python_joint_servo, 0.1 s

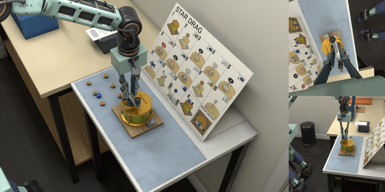R joints -28 35 -40 93 25 61 76, 552 -3 942, 0 0 -100, -100 8 0, 18. Torso joints 310. Base. Camera 116 -679 1857, 38 52 -76, 81 -58 1
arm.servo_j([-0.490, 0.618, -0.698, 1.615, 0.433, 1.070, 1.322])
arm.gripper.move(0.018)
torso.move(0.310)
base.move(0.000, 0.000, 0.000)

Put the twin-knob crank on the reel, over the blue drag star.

arm.servo_j([-0.489, 0.620, -0.696, 1.619, 0.436, 1.064, 1.320])
arm.gripper.move(0.012)
